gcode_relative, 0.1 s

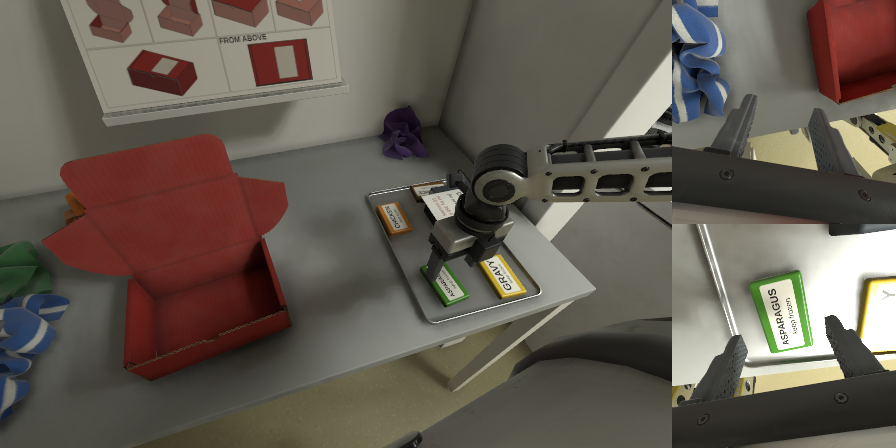R 293 -344 907, -1 0 -100, -6 -100 0, 73. L 395 284 1041, 14 -21 -97, -47 -87 12, 50. Base. Head -24 49. Camera 111 -32 1358, 60 -27 -75, -41 -91 0

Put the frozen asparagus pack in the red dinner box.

T1 G91 G1 X-0.1 Y-0.1 Z-10.4
